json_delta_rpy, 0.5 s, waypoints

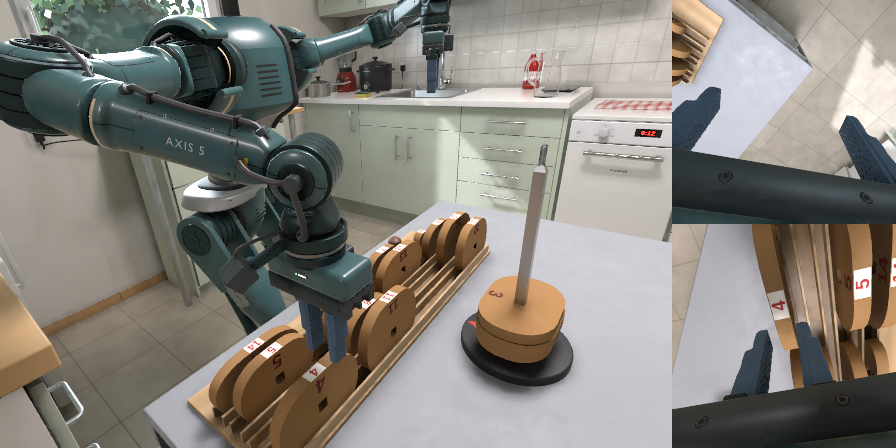R 389 -538 128, 0 0 -100, -92 40 0, 24. L 463 176 343, 0 0 -100, 0 100 0, 110. Base. Camera 517 -852 433, -29 86 -41, 96 28 -8

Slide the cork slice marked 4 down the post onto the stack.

{"right": {"position": {"x": -0.5, "y": 1.2, "z": -31.6}, "rotation": {"roll": -0.1, "pitch": 0.0, "yaw": 0.0}}, "left": {"position": {"x": 0.1, "y": -0.1, "z": 0.0}, "rotation": {"roll": 0.0, "pitch": 0.1, "yaw": 0.0}}, "base": {"forward": 0.0, "left": -0.2, "turn_left": 0.0}}
